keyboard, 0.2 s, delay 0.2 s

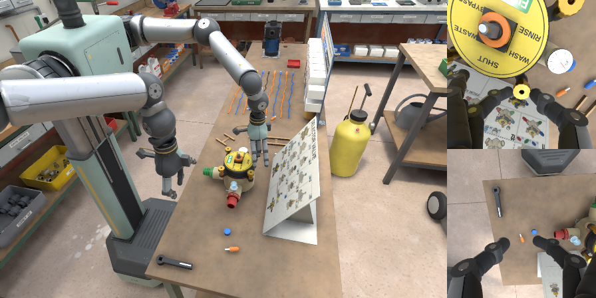R -166 564 488, 0 100 0, 22 0 98, 32, tips 0 -26 145, 23 102 129, 0 24 146, -23 102 129. L 101 700 791, 0 100 -1, -11 1 99, 22, tips 0 20 144, 23 -79 145, 0 -19 147, -23 -86 142. Base. Camera 857, -3 65 76, 100 5 0

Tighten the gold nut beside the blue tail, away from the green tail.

L> z8 thumb 0 5 1 index 0 -9 -5 middle 0 -6 1 ring 0 -7 -5
